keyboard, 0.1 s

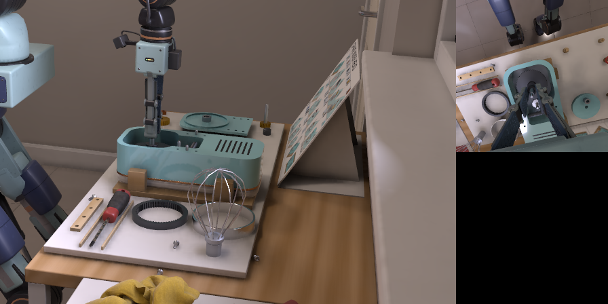R -126 503 1457, -1 100 0, 15 0 99, 20. Base. Camera 1366, 2 35 93, 100 -6 0

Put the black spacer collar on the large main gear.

> f4 z10
